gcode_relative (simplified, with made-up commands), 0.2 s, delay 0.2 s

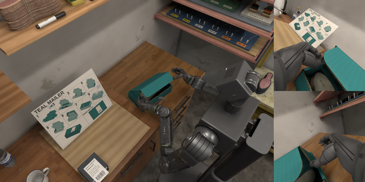R 482 -249 1048, 81 43 -41, 49 -87 7, 65, tips 12 1 105, 17 78 105, 3 78 105, -11 78 102, -23 78 91. L 531 42 1028, 84 -48 -24, -50 -87 -1, 0, tips 13 -34 104, 17 -45 105, 3 -45 106, -11 -41 101, -23 -41 91. Base. Camera 60 637 2082, 39 -47 -79, -76 -65 1

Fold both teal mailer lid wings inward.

T1 G91 G1 X5.7 Y2.5 Z9.4 A-6.6 B7.1 C7.7 S64.6
T2 G91 G1 X0.0 Y0.0 Z0.0 A0.0 B0.0 C0.0 S0.3
